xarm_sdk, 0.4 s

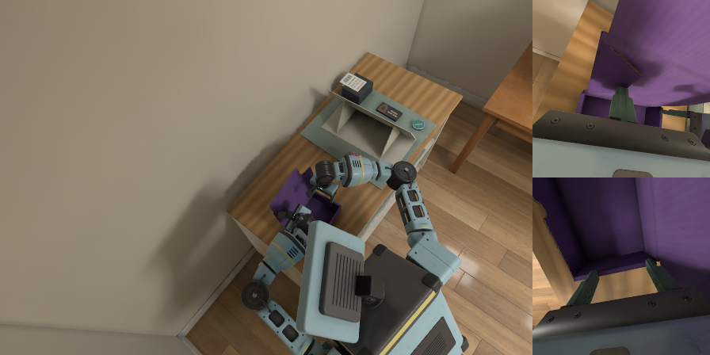R 550 -231 83, -1 8 -100, 98 19 0, 83. L 574 -54 147, 64 -8 -76, 18 -95 25, 0. Base. Camera 122 207 1562, 41 -20 -89, -68 -72 -16
right.set_servo_cartesian([549.7, -230.8, 83.4, 179.9, -4.5, 101.1])
right.set_gripper_position(642)
left.set_servo_cartesian([574.3, -54.4, 147.3, 162.1, -36.6, 21.4])
left.set_gripper_position(0)
base.move(0.0, 0.0, 0.0)

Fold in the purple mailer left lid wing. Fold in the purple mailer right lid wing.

right.set_servo_cartesian([550.3, -232.2, 70.4, 179.8, -4.4, 100.5])
right.set_gripper_position(646)
left.set_servo_cartesian([531.9, -45.7, 146.5, 160.0, -34.1, 21.9])
